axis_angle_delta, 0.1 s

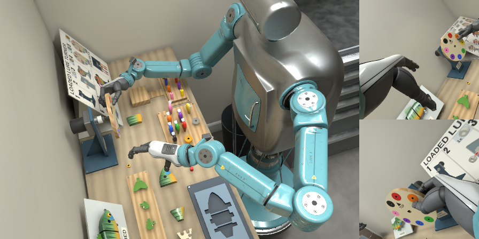R 615 -149 209, 16 98 8, 99 -16 -2, 6, tips 14 36 123, 23 56 125, 6 57 125. L 535 186 264, 45 -25 -86, -74 43 -51, 96, tips 15 12 123, 21 -106 124, 4 -106 125. Base. Camera 550 783 1182, -13 -61 -78, -95 29 -8

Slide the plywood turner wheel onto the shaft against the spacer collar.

right position: 0.2 0.1 0.2; rotation: 0.57 -0.11 0.82 2.5; gripper: 0.0; thumb: 0.5 2.8 -1.3; index: -0.2 -1.2 -0.5; middle: -0.1 -1.1 -0.5
left position: 0.0 0.0 0.0
